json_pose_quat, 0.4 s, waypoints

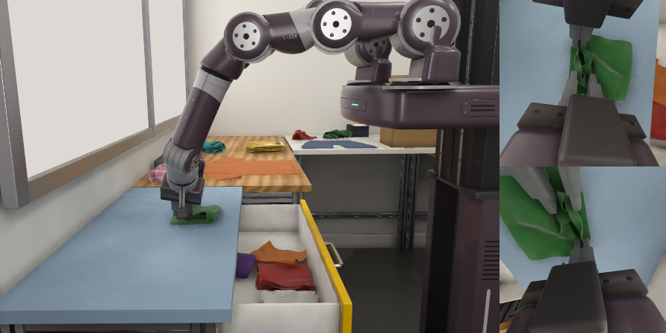R 571 -102 825, 16 7 -98, 98 7 17, 4. L 554 -22 827, 13 -65 -75, -99 0 -17, 22. Base. Camera 376 994 1136, 1 -98 -19, -100 -1 -1
{"right": {"position": [0.571, -0.102, 0.825], "rotation": [0.036, 0.676, 0.731, 0.081], "gripper": 0.004}, "left": {"position": [0.554, -0.022, 0.827], "rotation": [0.190, 0.641, -0.680, 0.301], "gripper": 0.022}, "base": [0.000, 0.000, 0.000]}

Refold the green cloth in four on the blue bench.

{"right": {"rotation": [0.036, 0.676, 0.731, 0.080]}, "left": {"position": [0.584, -0.014, 0.833], "rotation": [0.166, 0.633, -0.686, 0.317]}}
